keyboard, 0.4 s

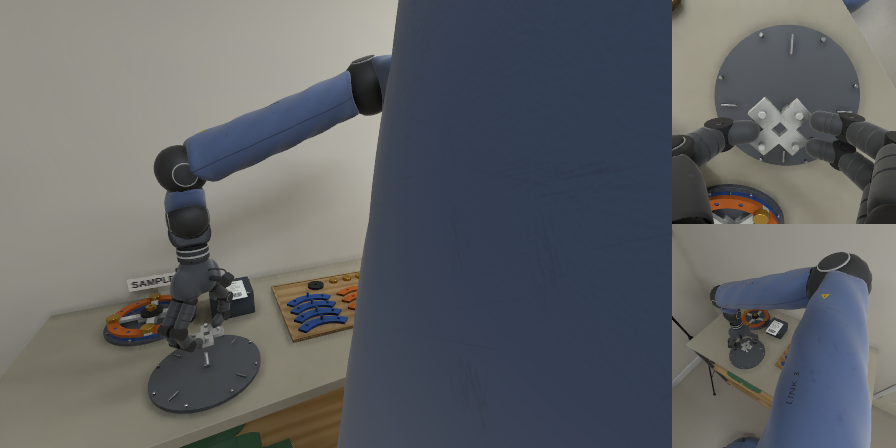R -289 404 571, 1 100 0, -35 0 -94, 48, tips 0 -36 160, 15 34 161, -15 34 161. Base. Camera 491, 0 26 97, 100 1 0

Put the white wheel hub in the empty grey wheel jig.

> a3 f18 s7 x15
